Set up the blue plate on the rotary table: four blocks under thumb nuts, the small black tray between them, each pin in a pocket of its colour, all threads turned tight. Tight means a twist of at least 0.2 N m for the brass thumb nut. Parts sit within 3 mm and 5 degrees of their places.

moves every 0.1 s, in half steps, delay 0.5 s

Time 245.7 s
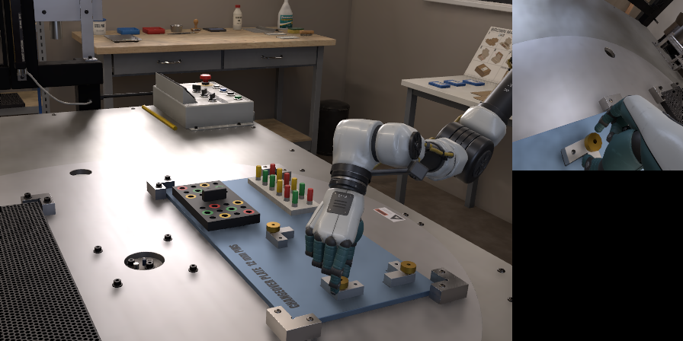C519 R538620474500600500460500408021t515522624i514573625m507543574r490540566l479539559e605589547

R531496512
R505494516
R483496513
R476496509
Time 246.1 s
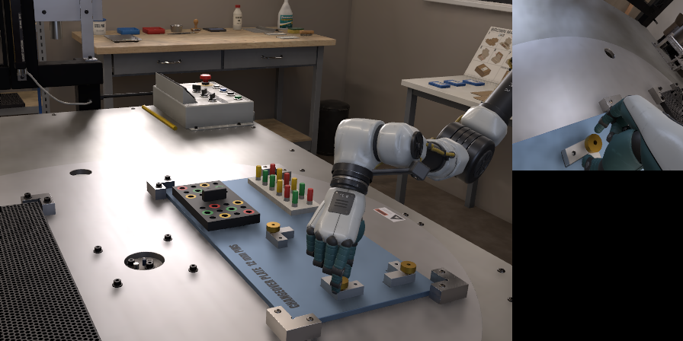C519 R539620473500600500460500408020t515522624i515572625m507543574r490540566l479539559e605589547

R473496513
R473496519
R475496515i500495499
R482496503i500493499
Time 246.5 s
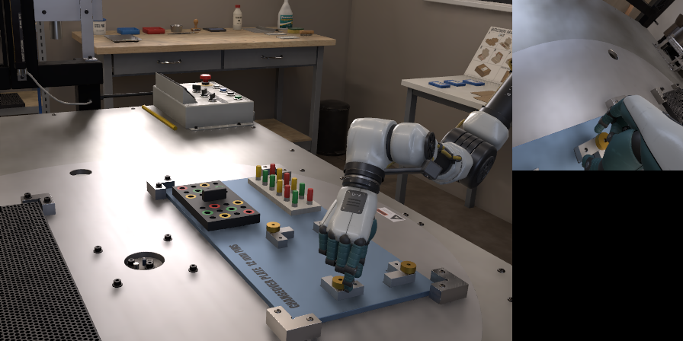C519 R543620475500600500460500408021t515522624i515573626m507543574r490540566l479539559e607592550

R501496484
R519498471i500499500
R523498473i500501500
hold
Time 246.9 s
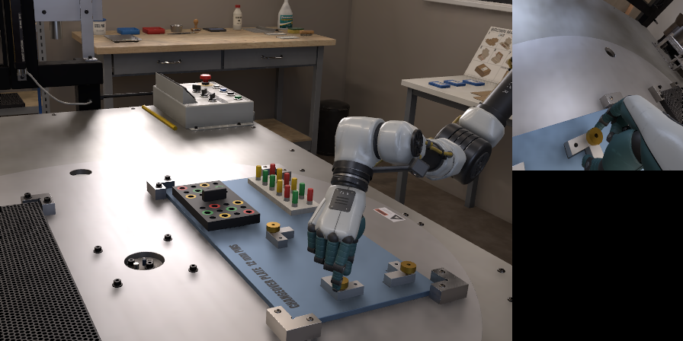C519 R538620477500600500460500408022t515522624i515576626m507543574r490540566l479539559e604589551

hold
hold
hold
hold
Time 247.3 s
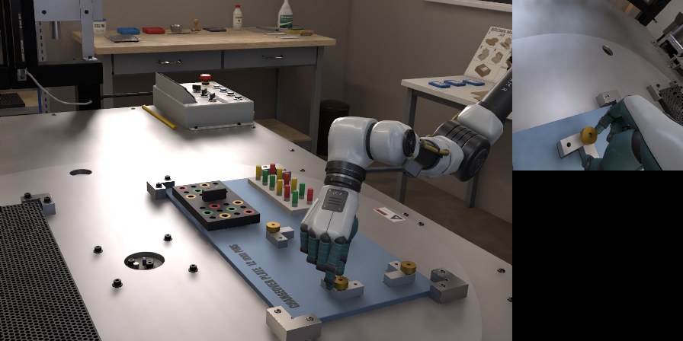C519 R537620475500600500460500408019t515522624i515570625m507543574r490540566l479539559e604588548

R504496500498474500500
R504496500498450500500
R502494502500434500500
R502494502500432500500
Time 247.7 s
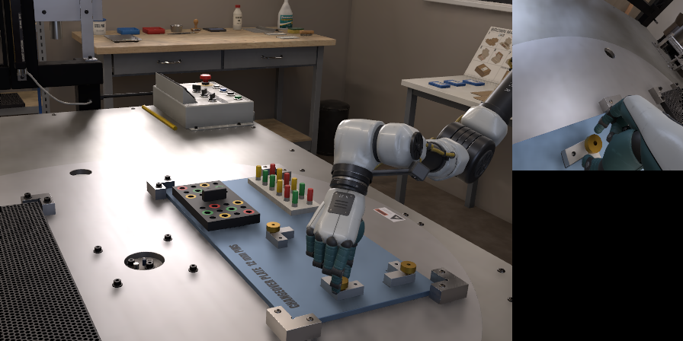C519 R538620473500600500460500408020t515522624i515571625m507543574r490540566l479539559e605589547

R502494502500432500500
R502496502500436500500
R504494500498458500500
R506494500498480500500
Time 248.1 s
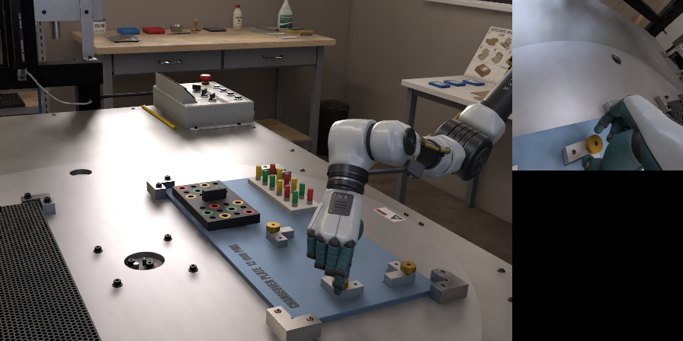C519 R539620473500600500479500402020t515522624i515571625m507543574r490540566l479539559e601584547

hold
hold
hold
hold
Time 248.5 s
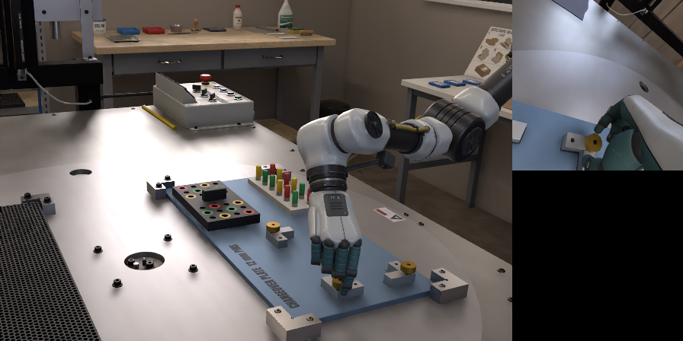C519 R538620473501600500523500403020t515522624i515571625m507543574r490540566l479539559e595571540

R504496500500506500500t500505500i500496500
R504496500500510500500
Rt500505500i500496500
Rt500505500i500496500
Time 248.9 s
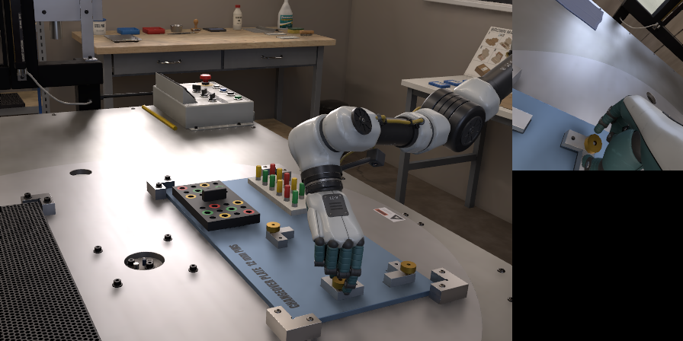C519 R538620473501600499527499404020t515522624i515571625m507543574r490540566l479539559e595571539

Ri500496500
Rt500499500i500496500
Rt500502500i500499500
R504496500500502500500t501514496i502489496m500500499r500500498l500500499
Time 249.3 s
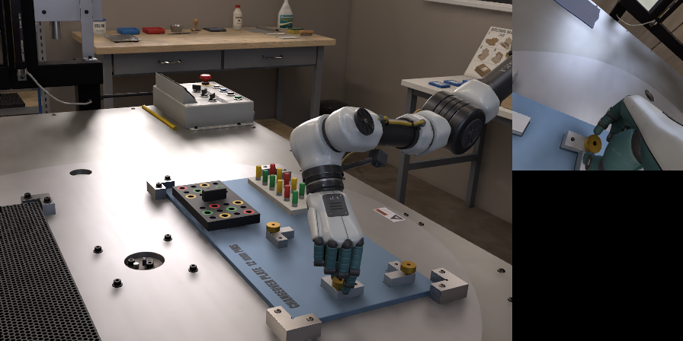C519 R538620473501600499523499403014t515527624i515567625m507543574r490540566l479539559e596572540

R502496502500516502500t503526491i504478492m500500497r500500497l501500497
R502496502500530502500t504533486i505471487r500500497
R504496502500538500500m500500497r500500497l501501497
R504496500500540500500m500500497r500500497
R504494500500540500500m500500497r500500497l500500498
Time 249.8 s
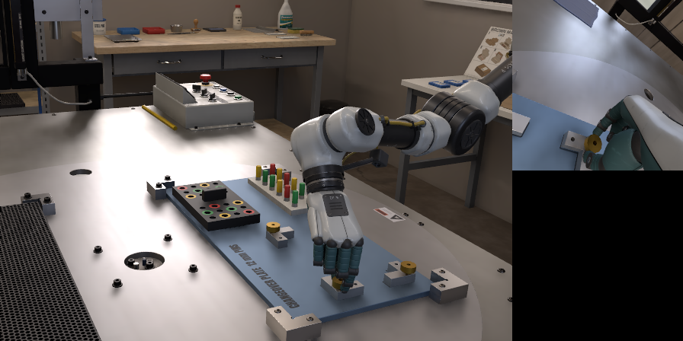C519 R538620473501600499523499403010t515528625i515563625m507543574r490540566l479539559e596573541

R502496500500542500500m500500497r500500497l500500498
R502496500500540500500
R502496500500540502500t507531487m500500497r500501497l500501498
R502496500500540502500
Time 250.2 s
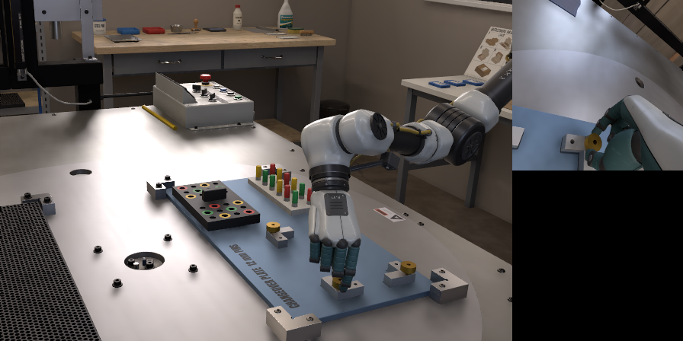C519 R538620473500600499504499400007t514531624i517563625m507544570r490540562l479540556e598579544

R502496500500540500500
R502496500500536500500t509531487m500501498r499501499l500501499
R502496500502532500500
R502496500502528500500
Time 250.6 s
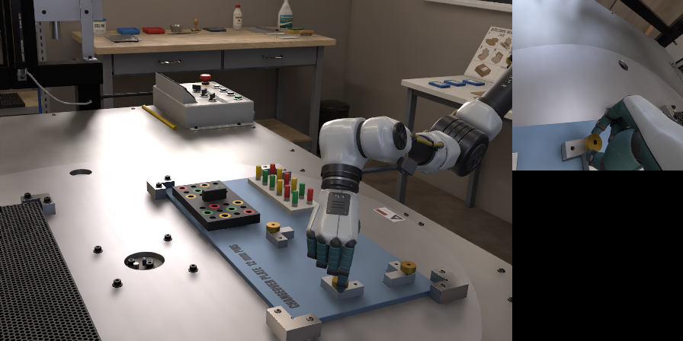C519 R538620473501600499477499403007t512531624i518563625m507544567r491540559l479540553e602585547

R502496500500526500500r500501499l500501499
R502496500500526502500
R502496500500528502500
R502496500500528500500t510532486
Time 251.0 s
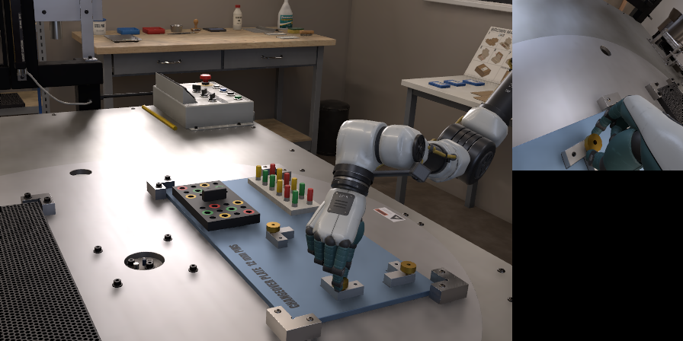C519 R538620473500600499451499413008t513531624i518563625m507544563r490542557l478541552e607590547

R502496500500528500500
R502496500502528500500
R502496500502528500500
R502496500500524500500
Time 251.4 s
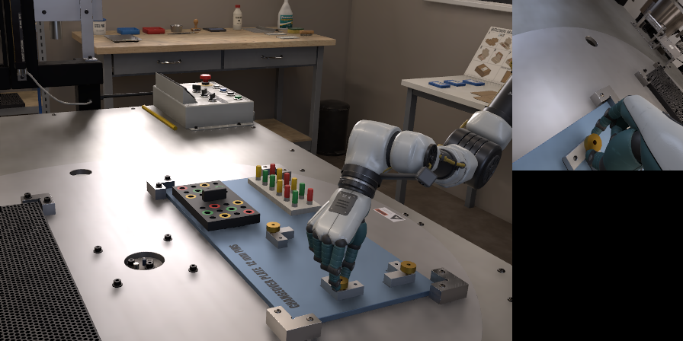C519 R538620473500600499436499423008t513530624i518563625m507545563r490542556l478542551e610592546

R502494500500522500500
R502494500500516500500t512532486r500501500
R500496500502512500500
R502496500500508502500
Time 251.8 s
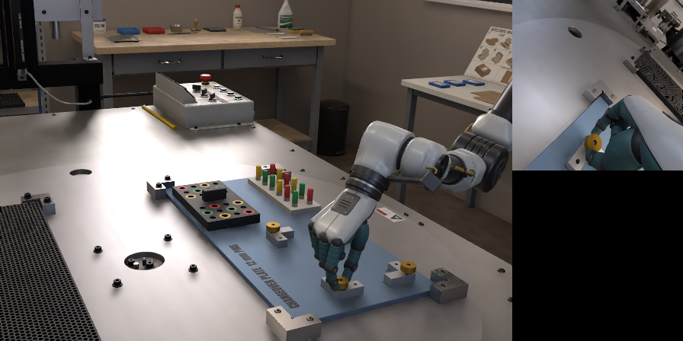C519 R538620473500600499425500434008t513530624i518563625m507545563r490542556l478542551e612592544

R502494500500508502500t514532486
R502496500500506500500
R500496500500508500500
R502496500500508500500
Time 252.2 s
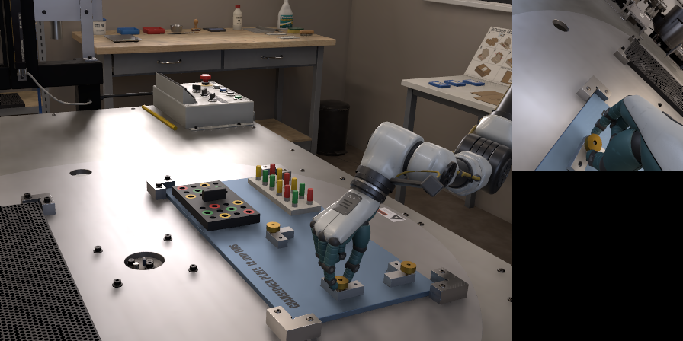C519 R538620473500600499417500445008t512530624i518562625m507545563r490543556l478542551e614592542

R502494500500508500500
R502496500500508500500t514533485
R502496500500508500500
R502496500502508500500
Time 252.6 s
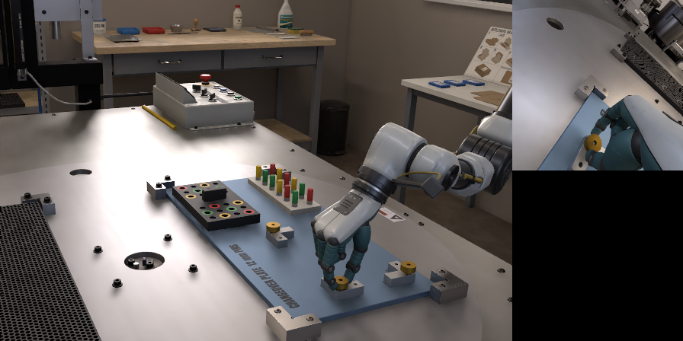C519 R538620473500600499414499448008t513530624i518562625m507545563r490543556l478542551e614592541

R502494500502508500500
R502496500500508500500
R502496500500508500500t515533485
R502496500500508500500
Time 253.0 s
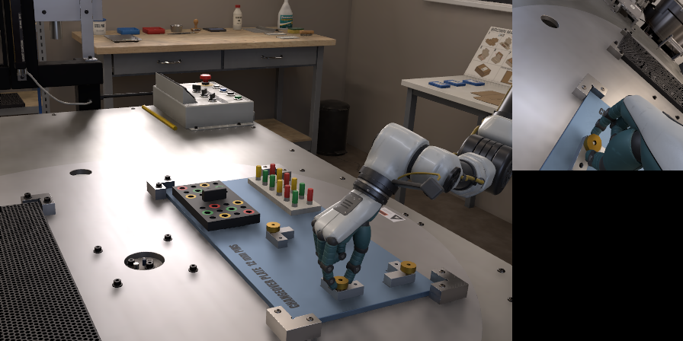C519 R538620473500600499412499452008t513530624i518562625m507545563r490543556l478542551e615592540

R502496500500508500500
R502494500500508500500
R502494500500508500500
R502496500500508502500t516533485
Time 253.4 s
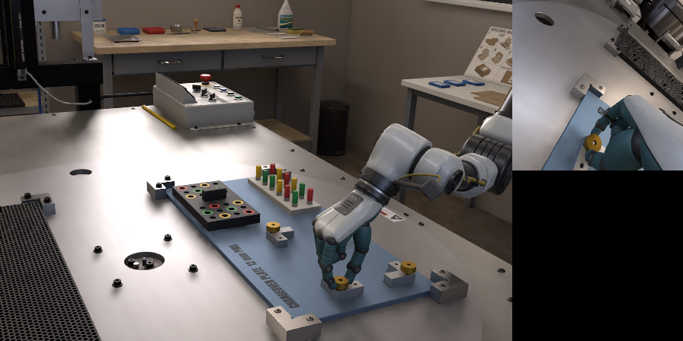C519 R538620473500600500410500456009t514530624i518562625m507545563r490543556l478542551e615592540

R502496500500508502500
R502496500500508500500
R502496498500508500500
R502496498500510500500
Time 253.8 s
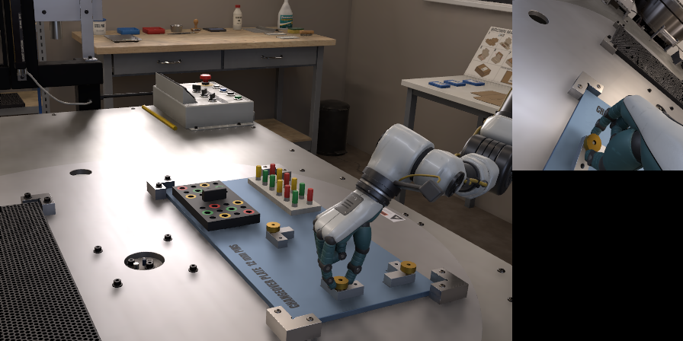C519 R538620474500600500408500460009t514530624i518562625m507545563r490543556l478542551e615592539

R502496498500510500500
R502496500500508500500
R502496500500498500500
hold
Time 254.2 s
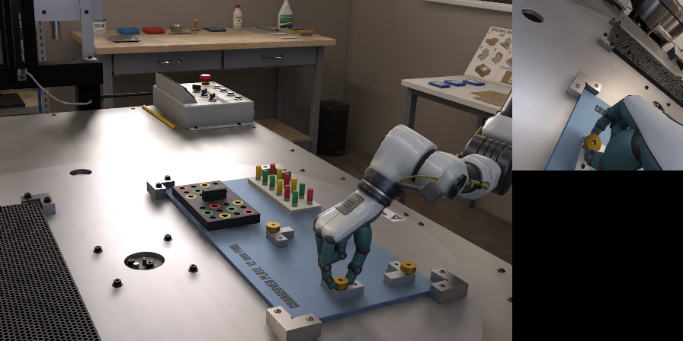C519 R538620474500600500407500464009t515530624i518562625m507545563r490543556l478542551e616592538

hold
hold
hold
Rt510521493i501482493
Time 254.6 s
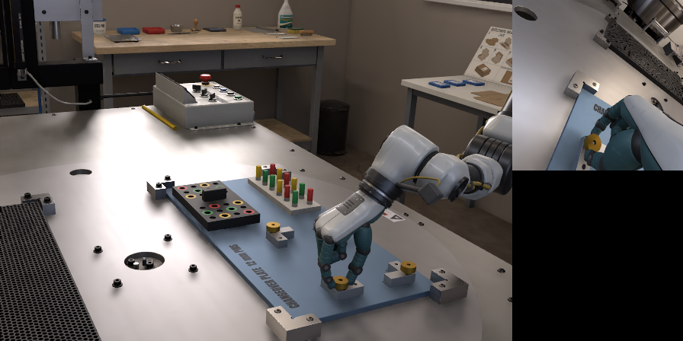C519 R538620474500600500405500468009t515530624i518562625m507545563r490543556l478542551e616591537

Rt502504499i500497499
Rt500498500i500502500
Rt501497500i500504500
Rt502491499i500508500m500500502r500499501l500499501
Rt502479499i499521501m500499506r500500503l501497503
Rt500482500i498517501m500498507r500498506l501497504
Rt499491500i497510500m500499507r500499503l501499505
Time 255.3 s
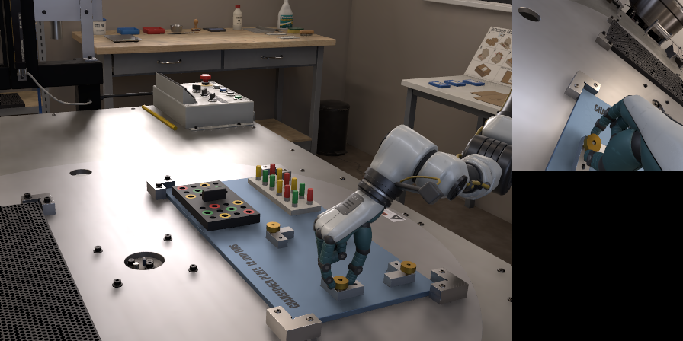C519 R538620473500600500406500465011t514528625i519563625m507545563r490543556l478542551e616591538

Rm500500505r500497504l500500503
Rt500501500r500498504l500499503
Rt500501500l500500502
hold
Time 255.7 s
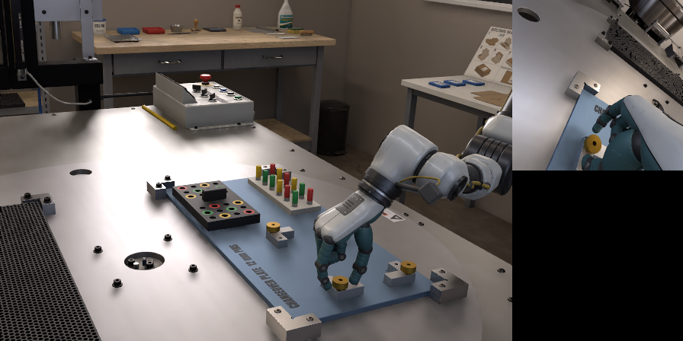C519 R538620473500600500406500466033t516513624i518579626m507544567r490543558l478540553e616591538

R504488502m499500501r500501501l500500502
R504468502r500501501
R495452512
R478448535500498500500
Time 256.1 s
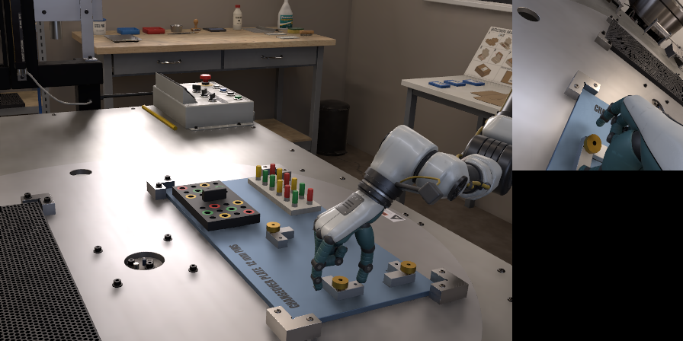C519 R538620473500600500406500466040t515508624i515584626m507543573r490539564l479539558e616591538

R461458564
R448474586500496500500
R443488595
R441496599500496500500
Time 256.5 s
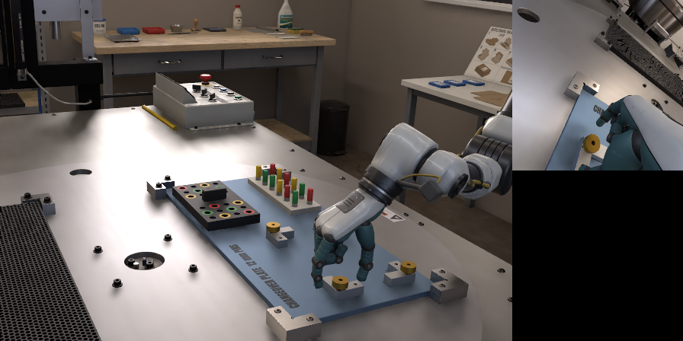C519 R538617474500600500406500466040t515509624i515584626m506543574r490540566l478539560e615591537

R441496597
R441496597500496500500
R441494597
R439494599500496500500
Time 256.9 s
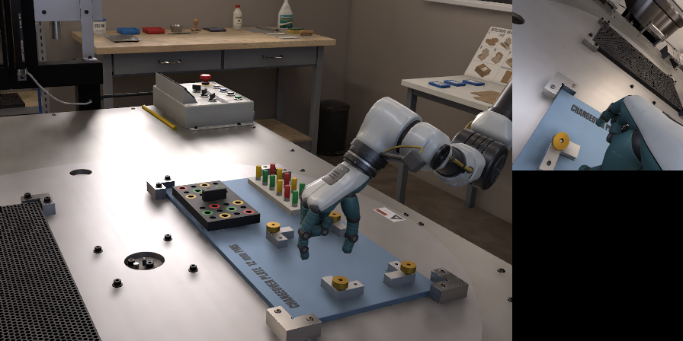C519 R530611486500600500407500464040t515509624i515584626m506543574r490540566l478539560e606591549

R439496599
R441496597500496500500
R441496597
R439494599500496502500
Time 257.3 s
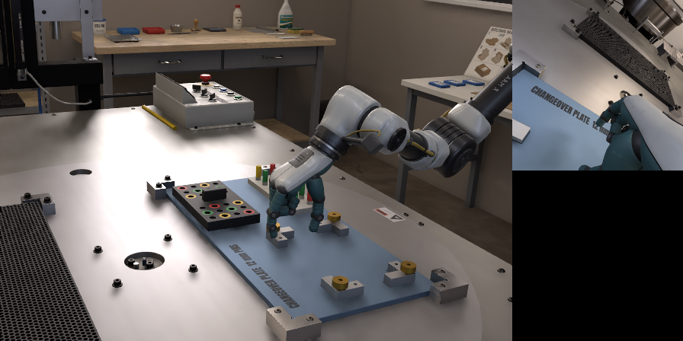C519 R518611505500600500408500462040t515509624i515584626m506543574r490540566l478539560e597589567

R441496599
R441496599500496500500
R443496595
R446494589500498500500
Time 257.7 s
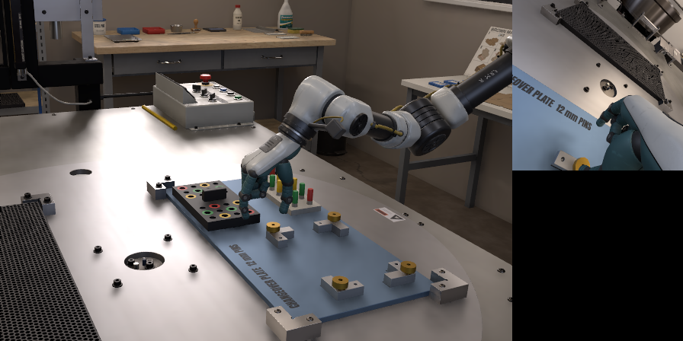C519 R506611524500600500408500460040t515509624i515584626m506543574r490540566l478539560e590581583

R452496578500498502500
R463498560
R478502541
R493498520
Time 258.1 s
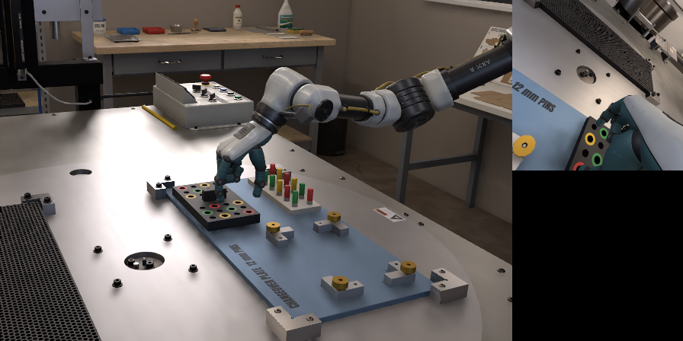C519 R495611541500600500409500458040t515509624i515584626m506543574r490540566l478539560e586575591

R502496508
hold
R504496500
hold
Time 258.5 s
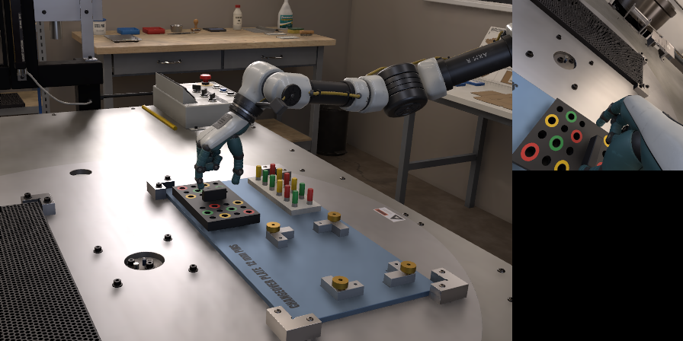C519 R484611557500600500410500456040t515509624i515584626m506543574r490540566l478539560e583567592

hold
R506508500
R508520500500498500500
R508526502
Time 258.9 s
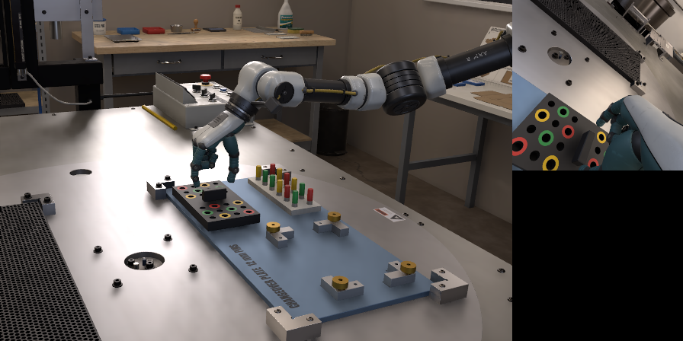C519 R483612559500600500410500457040t515509624i515584626m506543574r490540566l478539560e582567592

R506522500
R506512500
hold
hold
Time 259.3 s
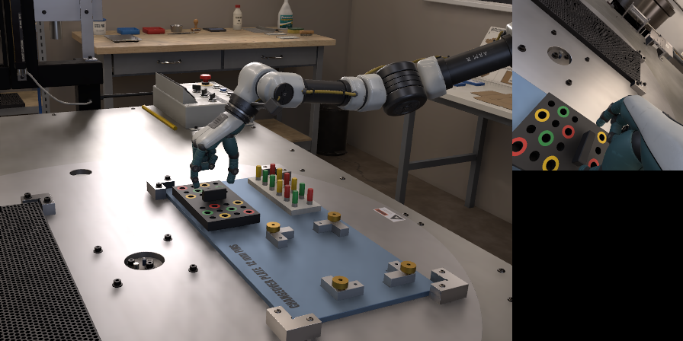C519 R483613559500600500410500456040t515509624i515584626m506543574r490540566l478539560e582567592

hold
hold
hold
hold
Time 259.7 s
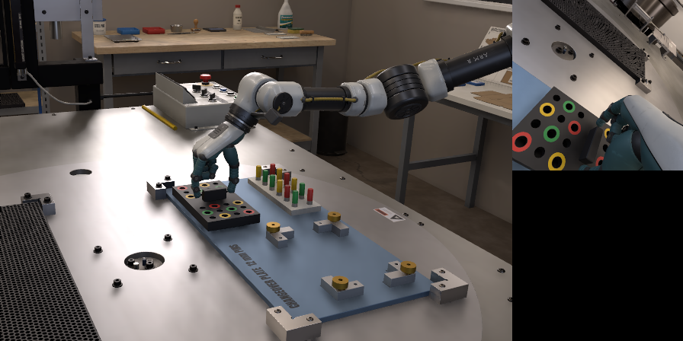C519 R483617559500600500410500456040t515509624i515584626m506543574r490540566l478539560e583569591

R506496502
hold
hold
R506494500
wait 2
Rt500505500i500496500
hold
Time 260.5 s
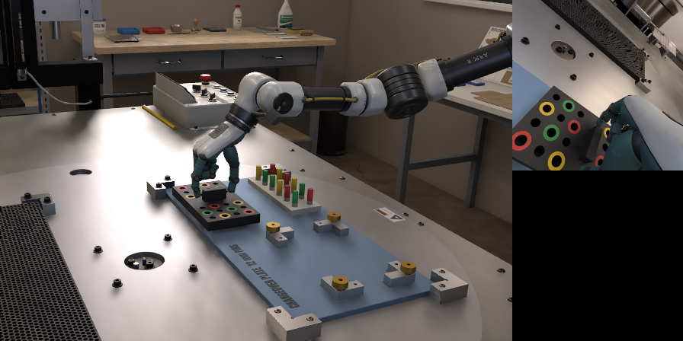C519 R483617559500600500410500456040t515509624i515584626m506543574r490540566l478539560e583569591

Rt500505500i500496500
Rt500504500i500495500
Rt500503500i500495500
Rt500504500i500500499
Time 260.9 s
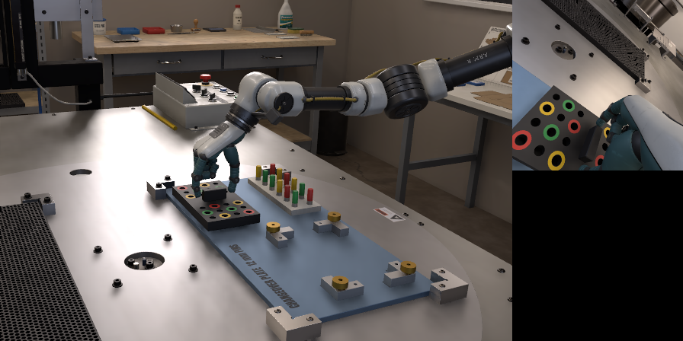C519 R484617559500600500410500456039t515509624i515584626m506543574r490540566l478539560e583569591

Rt500499500i500498499
Rt501510499i501488498m501500499r500500499l501501499
Rt502521496i502477496m501500497r500500497l501500497
Rt502528493i503471493l501500497
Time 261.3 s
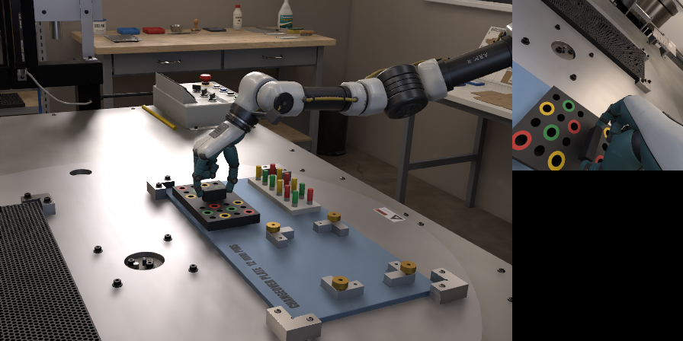C519 R483617559500600500410500456030t515516624i515579626m506543574r490540566l478539560e583569591

R506488500m500500497r500500497l501500497
R506474500t502528493i503471492m500500497r500500497l501500497
R510454496i504471492m500500497r500500497
R519432487t502529493m500500497r500500497l500500498
R539436470
R563454449m500500497r499501497l500501498
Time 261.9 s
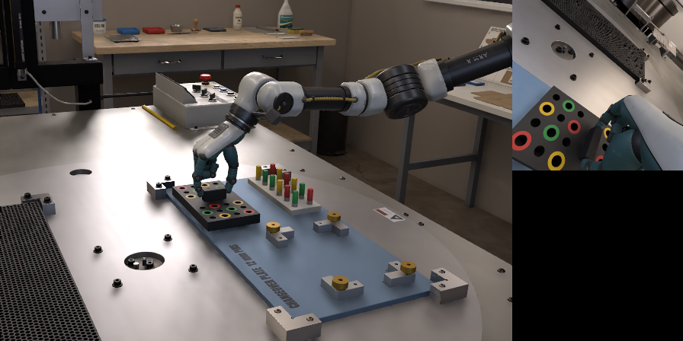C519 R483617559500600500410500456027t515518624i515576625m507543572r490540563l479539557e583569591

R581478434
R588490426t503529492m500500497
R588494424m500501498r500501499l500501499
R588494422
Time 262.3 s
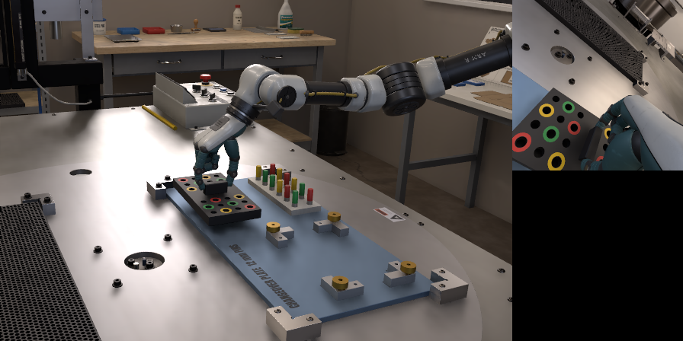C519 R485610557500600500410500456027t514517624i516576625m507543568r491540559l479539554e583567597

R586492422
R586492424m500501499r500502499l500501499
R586492424
R586492424
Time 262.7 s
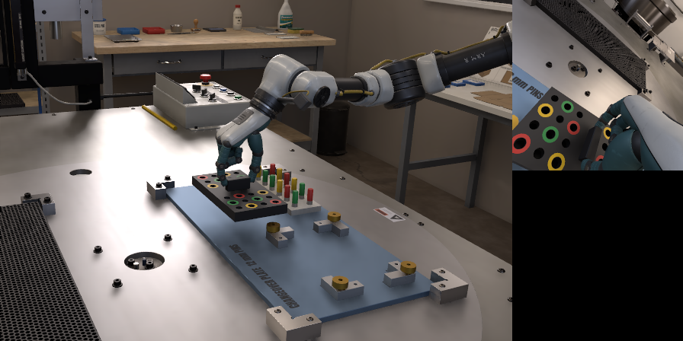C519 R500607545499600500410500456027t514517624i516576625m507543564r490541557l479540552e586569605

R584492424
R586492424
R581494430
R569492439t504529492
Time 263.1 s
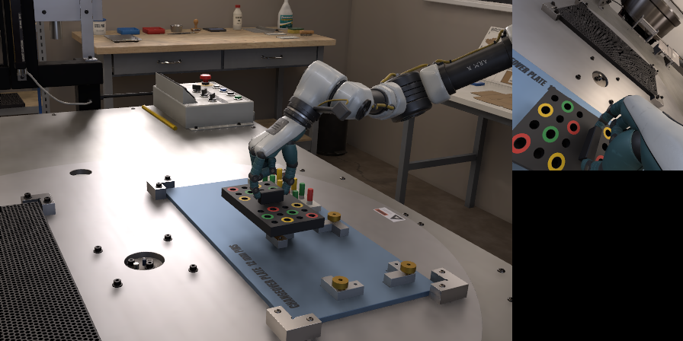C519 R516607530499600500410500456028t514517624i516576625m507545563r490542556l478542551e591579599

R552496454
R535504472
R521508487
hold
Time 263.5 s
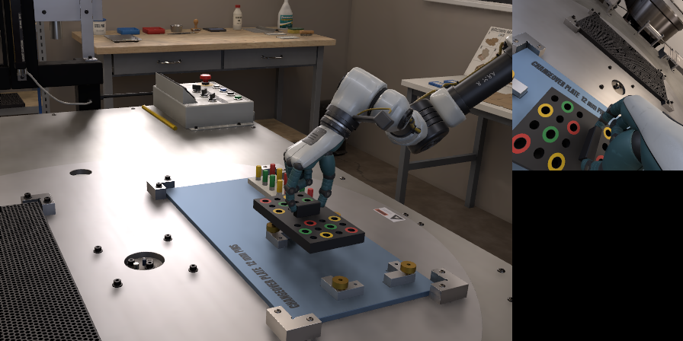C519 R530607517500600500410500456028t514517624i516576625m507545563r490543556l478542551e597589588

hold
R502492500
hold
hold
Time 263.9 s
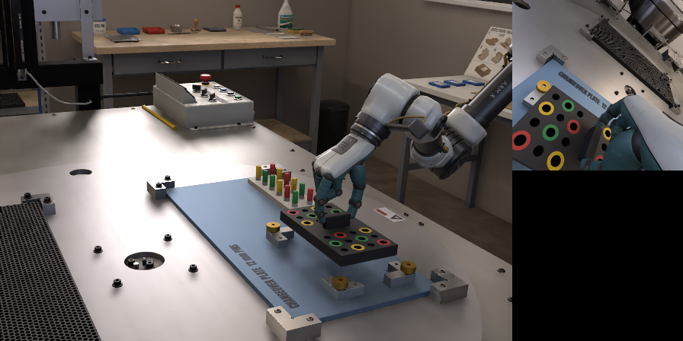C519 R541608507500600500410500456028t516517624i516576625m507545563r490543556l478542551e606598574

hold
R502494500
R502498500
R502502500
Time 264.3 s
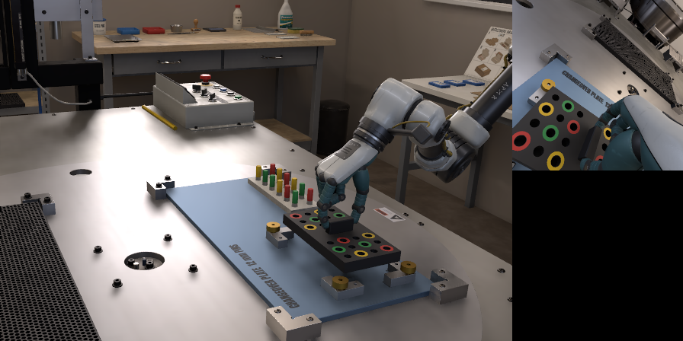C519 R541609507500600500410500456028t516517624i516576625m507545563r490543556l478542551e606598574

R504504500
R504504500
R504504500
R502504500
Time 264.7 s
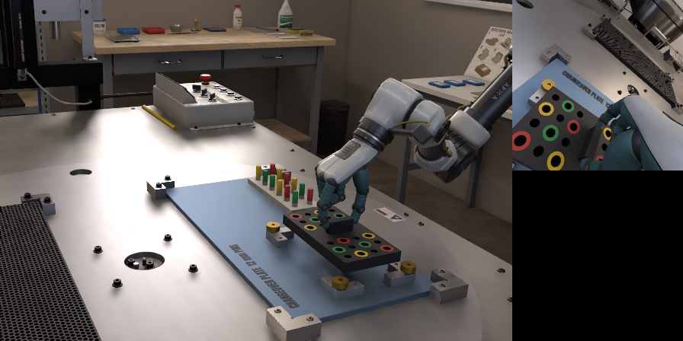C519 R541609506500600500410500456028t516517624i516576625m507545563r490543556l478542551e606598574

R502504502
R502504502
R504504500
R504504500
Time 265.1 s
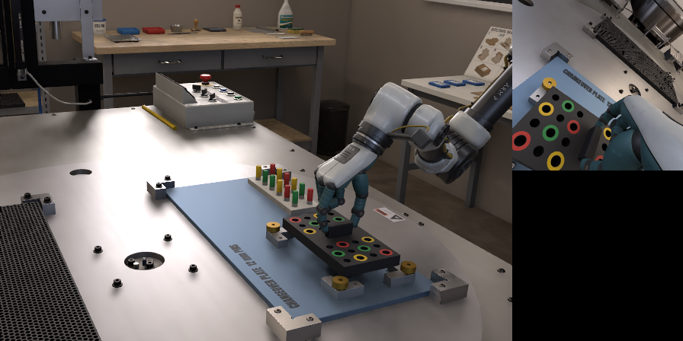C519 R541611506500600500410500456028t516517624i516576625m507545563r490543556l478542551e607599574

R504506500
R504506500
R504504498
R504506498
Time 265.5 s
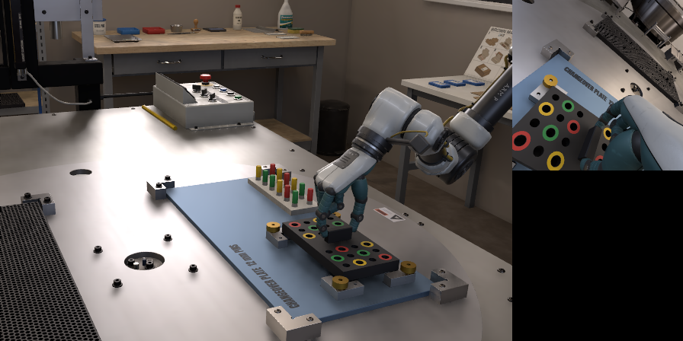C519 R541613507500600500410500456028t516517624i516576625m507545563r490543556l478542551e608599575

R502492500
R504492500
hold
hold
